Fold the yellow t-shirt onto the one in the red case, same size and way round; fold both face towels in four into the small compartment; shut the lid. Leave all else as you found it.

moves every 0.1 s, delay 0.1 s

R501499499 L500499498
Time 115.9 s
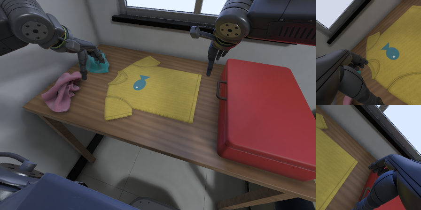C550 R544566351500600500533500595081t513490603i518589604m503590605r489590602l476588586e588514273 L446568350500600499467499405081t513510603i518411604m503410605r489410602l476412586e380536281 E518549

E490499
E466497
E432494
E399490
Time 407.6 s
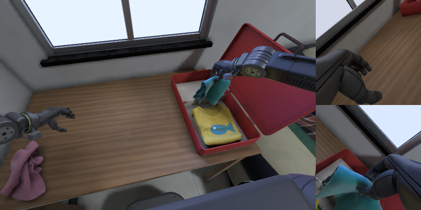C553 R562600364496599514471486595008t513529606i518550606m504550606r489543603l477544592e618547279 L411619321519598509478513403044t513489605i518433605m503433605r489432602l477430592e370566226 E488552

hold
hold
R500505498499500500500
R500512497498501500500
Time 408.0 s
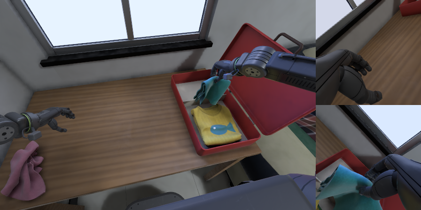C553 R562600364496599514471486595008t513529606i518550606m504550606r489543603l477544592e618547279 L411619321519598509478513403044t513489605i518433605m503433605r489432602l477430592e370566226 E488552

R501522496497502500500
R501528496495502499500
R500531501494502499500
R497530507494502498500
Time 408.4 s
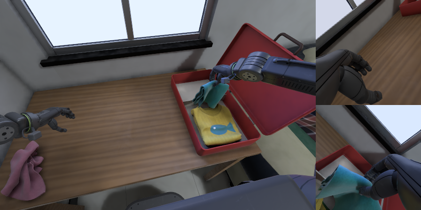C553 R562607363497599510472489595008t513529606i518550606m504550606r489543603l477544592e618548280 L411619321519598509478513403044t513489605i518433605m503433605r489432602l477430592e370566226 E488552

R495525517494502498500e481496530
R494521525495502498500e476494535
R494518529495502498500
R493517530495501499500
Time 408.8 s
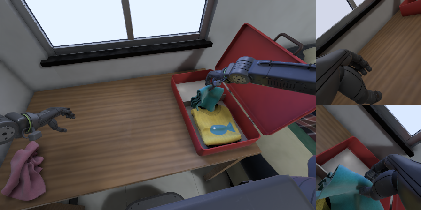C553 R561617368499600502474497597008t513528606i518550606m504549606r489543603l477544592e612547289 L411619321519598509478513403044t513489605i518433605m503433605r489432602l477430592e370566226 E488552

R493517530495501499500
R493518530496501499500
R494519529497502498500
R494520528497501498500
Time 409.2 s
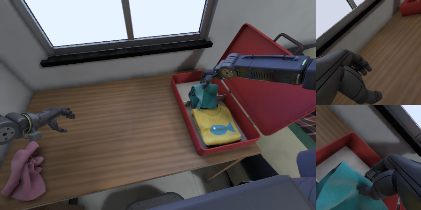C553 R559624378500600496475504597008t513528606i518549606m504549606r489543603l477544592e603548300 L411619321519598509478513403044t513489605i518433605m503433605r489432602l477430592e370566226 E488552

R494521527497501499500
R494521527497501499500
R494521528498501499500
R495522528498500499500
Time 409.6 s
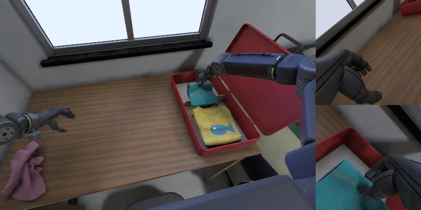C553 R557631388501600491477509597008t513528606i518549606m504549606r489543603l477544592e593552309 L411619321519598509478513403044t513489605i518433605m503433605r489432602l477430592e370566226 E488552

R494521528499500499500
R495520527499500499500
R495516523
R496513517
